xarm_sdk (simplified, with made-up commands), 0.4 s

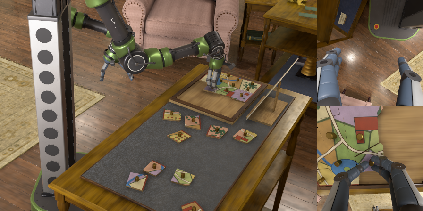R 580 32 842, 0 0 -100, -45 -89 0, 4, tips 0 -11 145, 12 10 146, -12 9 146. L 128 221 738, 16 0 -99, -99 0 -16, 126, tips 0 75 145, 12 -74 147, -12 -74 147. Base. Camera 345 -1796 1826, 0 85 -52, 100 4 6
right.set_servo_cartesian([579.9, 31.6, 842.2, -180.0, 0.0, -26.7])
right.set_gripper_position(27)
right.move_thumb(0.0, -11.3, 145.1)
right.move_index(11.5, 10.4, 146.4)
right.move_middle(-11.5, 9.2, 146.5)
left.set_servo_cartesian([128.3, 221.0, 738.5, -170.8, -0.1, -90.1])
left.set_gripper_position(850)
left.move_thumb(0.0, 75.2, 145.4)
left.move_index(11.5, -74.1, 146.5)
left.move_middle(-11.5, -74.1, 146.5)
base.move(0.0, 0.0, 0.0)

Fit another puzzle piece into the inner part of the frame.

right.set_servo_cartesian([581.7, 33.2, 836.3, -180.0, 0.0, -26.6])
right.set_gripper_position(32)
right.move_thumb(0.0, -12.3, 145.1)
right.move_index(11.5, 11.4, 146.4)
right.move_middle(-11.5, 10.2, 146.5)
left.set_servo_cartesian([128.4, 221.0, 738.4, -170.8, -0.1, -90.1])
base.move(0.0, 0.1, 0.0)
